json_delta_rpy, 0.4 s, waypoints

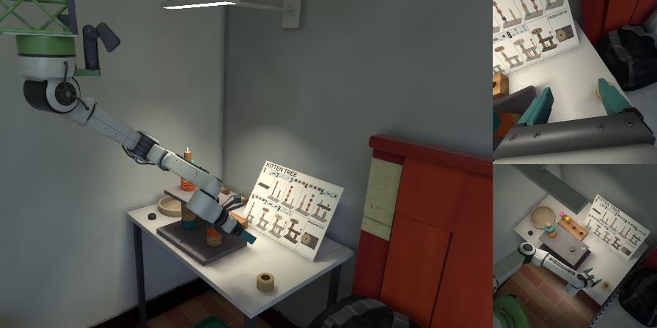R 894 -109 901, 76 7 -65, 9 -100 0, 82. Base. Camera 426 -1164 1541, 38 87 -31, 92 -39 4

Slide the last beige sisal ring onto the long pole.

{"arm": {"position": {"x": 39.3, "y": -82.9, "z": -112.0}, "rotation": {"roll": 0.1, "pitch": -0.3, "yaw": -14.5}}, "base": {"forward": -0.1, "left": 0.0, "turn_left": 0.0}}
